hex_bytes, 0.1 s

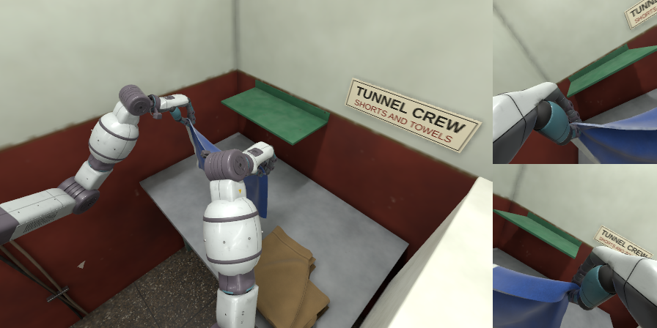R 57 590 630, 20 93 32, 66 -37 66, 0, tips 21 45 154, 28 67 155, 5 64 155. L -238 587 926, 27 93 25, -59 37 -72, 0, tips 20 -48 153, 31 -63 155, 5 -63 156. Base. Camera 952, 0 67 74, 100 0 0

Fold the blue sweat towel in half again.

816808858800800800FFF8008008008008008008008008007EC7DA83B8017EE7F7FFF800800800800800800800800800800800800
